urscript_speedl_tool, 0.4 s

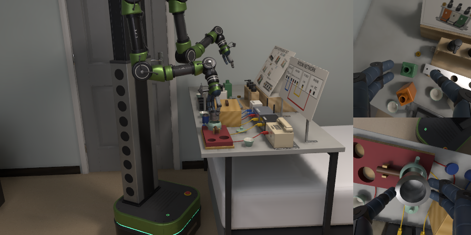R 174 524 1693, 0 100 -1, -31 1 95, 52, tips 0 -35 145, 12 34 146, -12 35 146. L 357 397 2389, 35 88 30, 27 22 -94, 62, tips 0 40 145, 12 -39 147, -12 -39 147. Base. Camera 654, -1 31 95, 100 4 0

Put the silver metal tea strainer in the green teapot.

speedl(in_tool([0.002, 0.000, 0.066, -0.03, 0.01, 0.00]), a=5) # right
rq_move(180) # right
set_thumb([0.000, 0.000, 0.000]) # right
set_index([0.000, 0.000, 0.000]) # right
set_middle([0.000, 0.000, 0.000]) # right
speedl(in_tool([0.000, 0.000, 0.000, 0.00, 0.00, 0.00]), a=5) # left
rq_move(129) # left
set_thumb([0.000, 0.000, 0.000]) # left
set_index([0.000, 0.000, 0.000]) # left
set_middle([0.000, 0.000, 0.000]) # left
set_base([0.000, 0.000, 0.000])
